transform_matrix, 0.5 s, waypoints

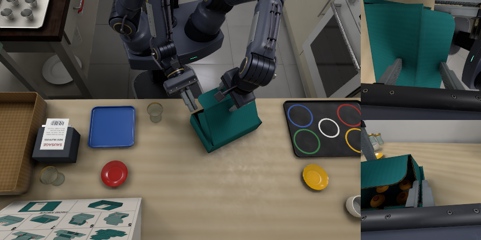R 494 -75 124, 93 17 -33, 16 -99 -7, 5. L 514 37 165, -22 -4 -98, -96 -16 22, 72. Base. Camera 834 -274 875, -37 17 -91, 32 94 5
right matrix: 0.337 0.155 0.928 0.494 -0.016 -0.985 0.171 -0.075 0.941 -0.073 -0.330 0.124; gripper: 0.005
left matrix: 0.161 -0.963 -0.216 0.514 -0.987 -0.157 -0.038 0.037 0.003 0.219 -0.976 0.165; gripper: 0.072
base: 0.000 0.000 0.000

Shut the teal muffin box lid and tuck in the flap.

right matrix: 0.704 0.167 0.691 0.512 -0.043 -0.960 0.275 -0.090 0.709 -0.223 -0.669 0.116; gripper: 0.000
left matrix: 0.161 -0.978 -0.134 0.506 -0.987 -0.160 -0.019 0.035 -0.002 0.135 -0.991 0.152; gripper: 0.076
